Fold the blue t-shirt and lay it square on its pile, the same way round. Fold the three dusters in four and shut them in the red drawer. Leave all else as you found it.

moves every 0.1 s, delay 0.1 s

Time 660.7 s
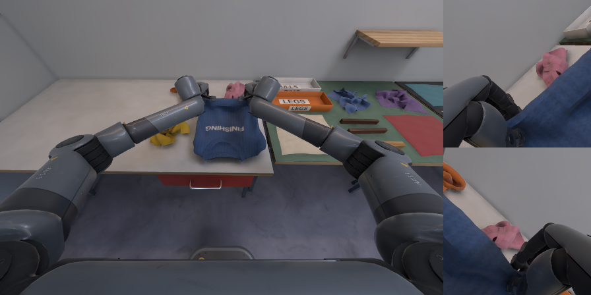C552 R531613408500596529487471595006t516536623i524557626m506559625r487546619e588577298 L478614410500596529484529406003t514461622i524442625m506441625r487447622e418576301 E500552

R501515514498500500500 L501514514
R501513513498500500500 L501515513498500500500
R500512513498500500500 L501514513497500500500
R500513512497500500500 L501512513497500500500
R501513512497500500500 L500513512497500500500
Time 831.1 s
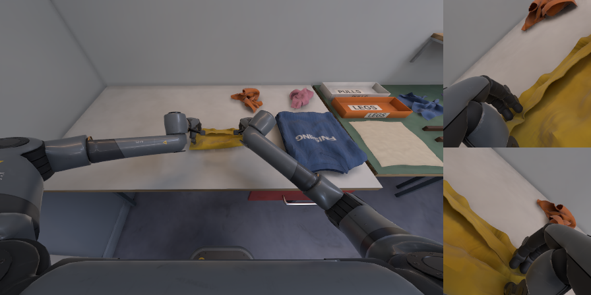C552 R525637374499600507486493599022t517530622i525566624m506570624r486566621e584606276 L468637373500600507487507401054t517489624i527418625m506418625r484418621e395566290 E500552

Ri500500501 Lt500503500i500497500m500497500r500497500
R499500504t500494501i500505501m500504501r500505500 L501500501t500504500i500496500m500496500r500496500
R499500508499500500500t500486501i501513501m500512501r499512501 L501500502
R498500510t500482501i502518500m500516500r499516500 L500500503
R498501510t500499500i500501499m500499499r500504499 L500500503t500503500i500497500m500497500r500497500
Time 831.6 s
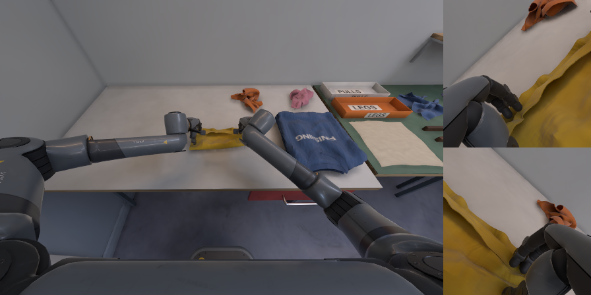C552 R525636376499600506486494599034t517522623i526572625m506573625r485569622e583606278 L468637373500600507487507401061t517492624i527415625m506415625r484414621e396566290 E500552

R498501507t500499500i500500499m500499500r500504499 L501500502t500504500i500496500m500496500r500496500
Rt500496500i500504500m500503500r499507500 L501500502499500500500
R500501502500500500500t500486499i501513500m500513500r499514500 L500500502i500498500r500498500
Rt500495500i500501500m500501500r500501500 L500500503t500503500i500497500m500497500r500497500
R500501502t500493500i500502500m500502500r500502500 Lt500505500i500495500m500495500r500495500
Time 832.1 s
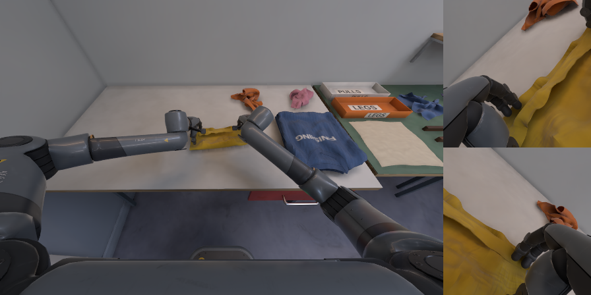C552 R524636379499600506486494599056t517511624i527583625m506583625r484583621e581605280 L468637374500600506487506401069t517496624i527411625m506411625r484410621e396566291 E500552

Rt500490500i501506500m500506500r499506500 L501500502
R500501502499500500500t500484499i501513500m500513500r499513500 L501500502i500498500r500498500
Rt500493499i500502500m500503500r500503500 L500500503t500503500i500497500m500497500r500497500
R499501502t500493499i500503500m500504500r500503500 Lt500503500m500497500
Rt500490498i501507500m500509499r499507500e502498502 L500500502499500500500
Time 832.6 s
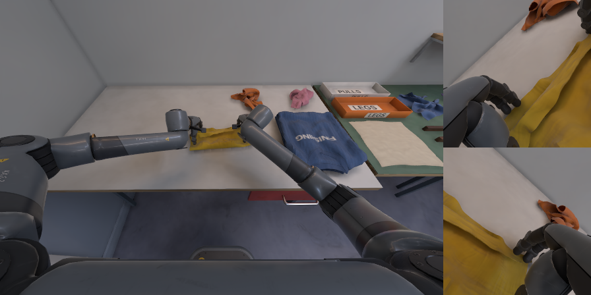C552 R524637380499600504486496599080t517496623i528592625m506592625r483593621e581604281 L468637376500600506487506401080t516501624i528405625m506405625r483405621e397566292 E500552

R500500502m500512499
Rm500510499 L501500501
R500500501t500503501m500503500 L501500501
R499500500t500506502m500498501
hold
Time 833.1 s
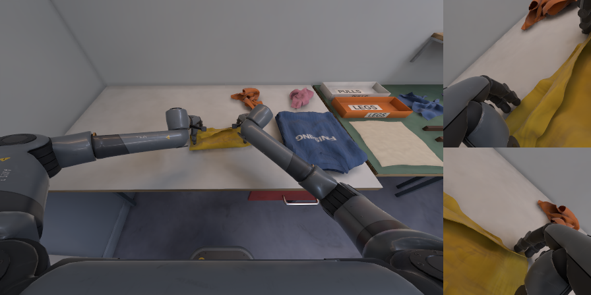C552 R524637381499600504486495599096t517488622i528599625m506603624r483599621e581603282 L469636376500600505487505401084t516504624i528403625m506403625r483404621e398566292 E500552

Rt500504501
Rt500503501m500499500
Rt500503501
hold
Rt501503501
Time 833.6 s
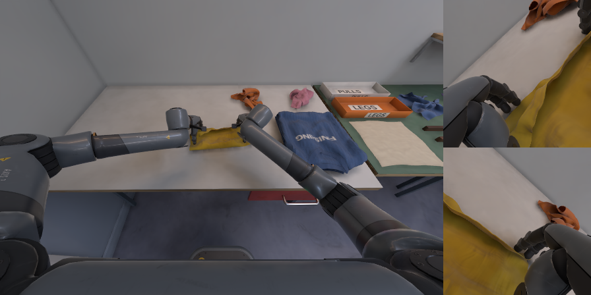C552 R524637381499600504486496599091t516493623i528599625m506600625r483599621e581603282 L469636376500600505487505401084t516504624i528403625m506403625r483404621e398566292 E500552

hold
hold
R500499499504499500500 L503498500503504499500
R499497497508498501500 L506495499505507499500
R499497496510498501500 L508494499506508499500
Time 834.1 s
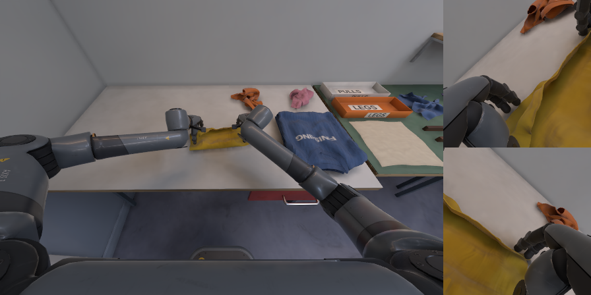C552 R524636380499600508485492599090t517494624i528599625m506600625r483599621e581603281 L470636376501600508483508402084t516504624i528403625m506403625r483403621e397566292 E500552

R500497496510498501500 L510495500506508499500t500498500i500502500m500502500r500502500
R501498497509499501500t500501500 L513497500505511498500t500496500i500504500m500504500r500504500
R501498498507500502500 L516498500505513497500i500504500m500504500r500504500
R501498498506500502500t500500499 L519498501505514497500t500497500i500504500m500504500r500504500
R500498498507500501500 L523499501504514498500t500497500i500503500m500503500r500503500
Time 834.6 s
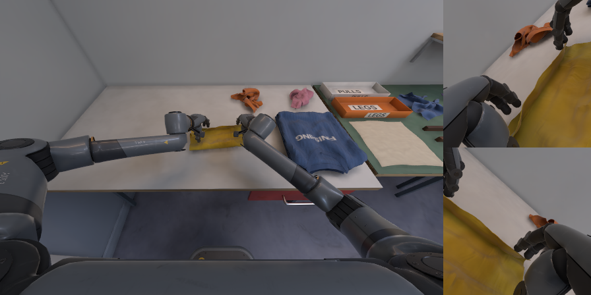C552 R524634379496597522483477596089t517495624i528599625m506600625r483599621e585607275 L477634376507598517464519408076t516500624i528408625m506407625r483407621e396568291 E500552

R500497499507500501500t500499500 L524499502504514498500t501492501i500504501r500505500e508500507
R501498499506500501500t500499500 L522499503505515497500t501479499i499511500m500506499r500505500e507497507
R501499499506500501500t500499500 L517498505505515497500t502470497i499516499m500509499e506497506
R500500499506500501500 L511499506504513498500t502470495i499518498m500511499r500504500
R500500499 L507500509503510498500t499512500i500495500m500501501r500502500
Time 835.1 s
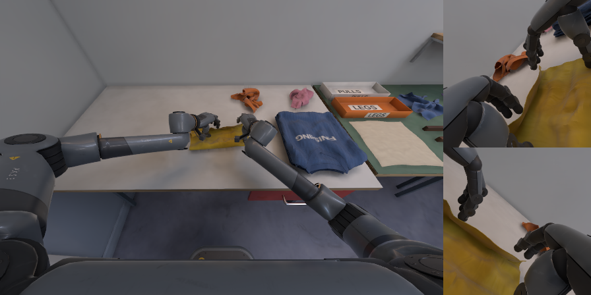C552 R524633379494594533484466593090t517493623i528599625m506600625r483599621e586609270 L488633378517596522442527423038t518474623i526423625m506416624r484414621e400567294 E500552

L505501513502506498500m500497501
R500502501501500500500 L503500513501503499500
hold
Lt500503500
R500500500 L500500500
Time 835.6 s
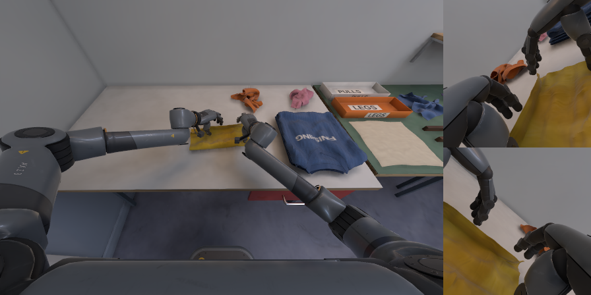C552 R523632379494593536484464592091t517493623i528599625m506600625r483599621e585610269 L490633383520595523436530429059t517490624i527415625m506415625r484415621e403566297 E500552

hold
hold
hold
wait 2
Rt500501501
hold
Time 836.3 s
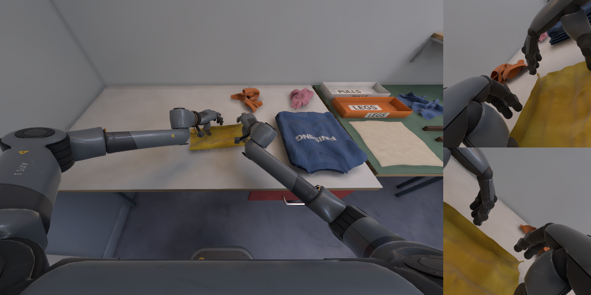C552 R524632379494593536484464592090t517493623i528599625m506600625r483599621e585610269 L490633383520595523436530429060t517491624i527415625m506415625r484415621e403566297 E500552

hold
L502500505500501500500
L505501512501503499500
L506500517501504499500
L505501516501503499500
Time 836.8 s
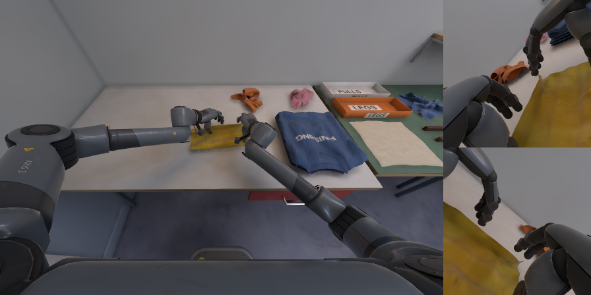C552 R524632379494593536484464592090t517494624i528599625m506600625r483599621e586610269 L491633386522595523435531431060t517491624i527415625m506415625r484415621e405565298 E500552

L502500514
L498501512500499499500
L494500511500497499500
L491500510500496500500
Rt500499500 L487500507500496500500
